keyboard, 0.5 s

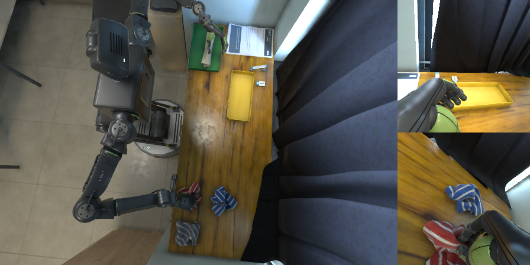R -55 1111 -127, -1 100 1, 96 1 -27, 0, tips 15 43 123, 21 55 126, 4 55 124, -13 50 122, -28 52 109. L 94 978 650, -5 65 -76, -100 1 7, 59, tips 15 -10 125, 21 -84 126, 4 -84 125, -13 -84 122, -28 -86 109. Base. Camera 1922, 0 98 20, 100 0 0

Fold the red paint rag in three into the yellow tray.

R> d3 r60 w6 l1
